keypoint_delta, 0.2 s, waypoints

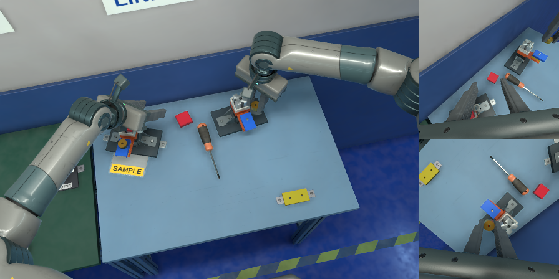R 105 959 569, -1 100 5, -79 -4 62, 25. L -187 925 539, 35 78 52, 88 -9 -47, 56. Base. Camera 1123, -3 90 43, 100 3 0

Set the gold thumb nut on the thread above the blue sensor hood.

R481530486494501503506501499 L501500501499500500498501499 B501501500
